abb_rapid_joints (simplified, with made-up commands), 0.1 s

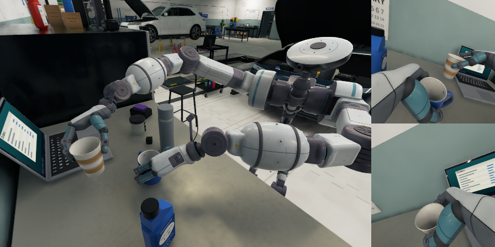R joints -21 129 35 63 -34 22 -143, 996 -536 143, 48 62 -61, 79 -61 0, 73, tips 21 10 153, 30 105 155, 6 103 154. L joints 127 1 -93 67 71 -33 91, 882 -391 67, -5 -76 -64, -100 8 -3, 66, tips 22 -14 153, 30 -99 155, 5 -103 155. Torso joints 384. Camera 1185 -49 514, -72 -45 -53, -54 84 2
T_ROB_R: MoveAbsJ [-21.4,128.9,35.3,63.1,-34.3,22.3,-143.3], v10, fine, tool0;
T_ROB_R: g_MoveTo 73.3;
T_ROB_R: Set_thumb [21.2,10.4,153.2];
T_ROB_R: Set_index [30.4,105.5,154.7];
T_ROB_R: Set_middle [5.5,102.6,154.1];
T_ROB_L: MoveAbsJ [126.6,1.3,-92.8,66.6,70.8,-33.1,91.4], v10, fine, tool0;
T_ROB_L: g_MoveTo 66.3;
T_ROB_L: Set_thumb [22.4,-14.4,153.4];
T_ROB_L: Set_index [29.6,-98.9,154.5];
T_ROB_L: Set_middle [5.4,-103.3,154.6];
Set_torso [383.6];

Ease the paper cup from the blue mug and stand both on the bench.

T_ROB_R: MoveAbsJ [-21.9,128.9,32.1,66.1,-35.5,16.9,-140.1], v300, fine, tool0;
T_ROB_R: g_MoveTo 58.3;
T_ROB_R: Set_thumb [21.9,14.1,153.2];
T_ROB_R: Set_index [30.0,104.9,154.8];
T_ROB_R: Set_middle [5.5,100.6,153.7];
T_ROB_L: MoveAbsJ [126.1,1.4,-92.8,66.6,70.4,-33.0,91.5], v50, fine, tool0;
T_ROB_L: g_MoveTo 51.4;
T_ROB_L: Set_thumb [22.4,-36.4,150.4];
T_ROB_L: Set_index [29.6,-84.6,152.6];
T_ROB_L: Set_middle [7.4,-94.3,152.6];
